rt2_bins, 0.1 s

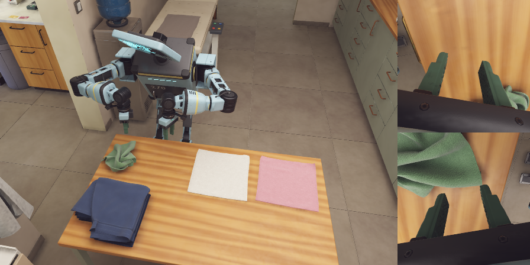R 499 -130 935, 14 -2 -99, -94 -30 -12, 44. L 510 114 936, 15 -2 -99, 92 -37 14, 43. Base. Camera 1591 461 2033, -71 -12 -69, -17 99 0

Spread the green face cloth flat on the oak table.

0 128 128 128 128 128 128 154 128 128 128 128 128 128 155 127 125 127
